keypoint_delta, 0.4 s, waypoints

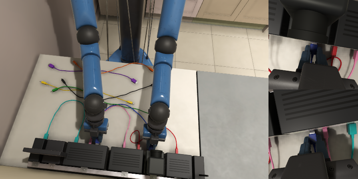R -139 848 130, -4 90 -43, -99 0 10, 18. L 105 846 100, -5 90 -43, -100 0 10, 18. Base. Camera 888, 3 91 41, 100 -3 0

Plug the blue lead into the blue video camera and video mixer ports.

R499499486482501501516501497 L498499483519501499485501503 B499500500
